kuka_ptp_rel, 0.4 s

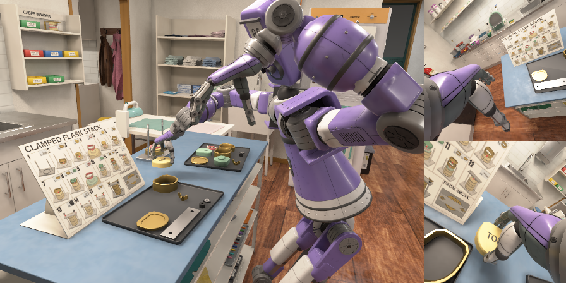R joints 115 54 -104 113 48 -74 90, 535 -226 91, 0 0 -100, 93 -36 0, 71, tips 15 3 125, 23 89 125, 6 89 125, -10 43 56. L joints 82 114 -13 121 114 -86 23, 300 375 407, 0 0 -100, -100 0 0, 96, tips 15 12 123, 21 -106 124, 4 -106 125, -13 -107 122. Torso joints 449. Base. Camera 321 999 536, 0 -96 -28, -100 -2 4

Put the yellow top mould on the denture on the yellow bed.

R: PTP_REL {A1 2.57, A2 13.39, A3 -1.88, A4 -1.31, A5 2.13, A6 9.06, A7 -13.20}
R: GRIP(55.9)
L: PTP_REL {A1 -0.04, A2 0.01, A3 0.17, A4 -0.07, A5 0.06, A6 -0.07, A7 -0.01}
